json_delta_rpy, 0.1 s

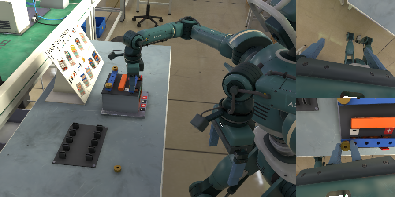R 455 -361 151, 0 0 -100, -7 -100 0, 24. L 328 257 330, 0 0 -100, 0 -100 0, 110. Base. Camera 600 699 824, -17 -81 -57, -98 17 4

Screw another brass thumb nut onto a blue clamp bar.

{"right": {"rotation": {"roll": 0.0, "pitch": 0.0, "yaw": -11.9}, "grip": 0.00}}
